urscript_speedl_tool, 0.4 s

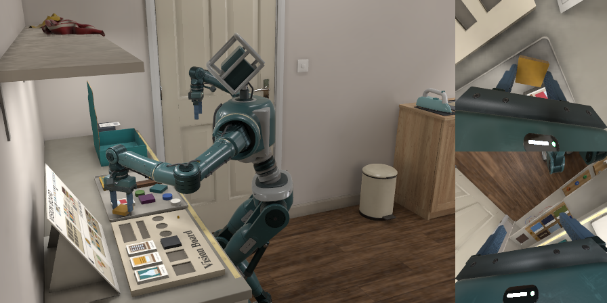R -159 563 2223, 0 100 0, -8 0 -100, 110. L -403 733 1508, 0 100 0, -93 0 36, 55. Base. Camera 767, -1 33 95, 100 2 0

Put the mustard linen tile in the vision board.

speedl(in_tool([0.000, 0.000, 0.000, 0.00, 0.00, 0.00]), a=5) # right
rq_move(0) # right
speedl(in_tool([0.056, -0.088, -0.079, 0.00, 0.00, 0.23]), a=5) # left
rq_move(150) # left
set_base([0.000, 0.000, 0.000])
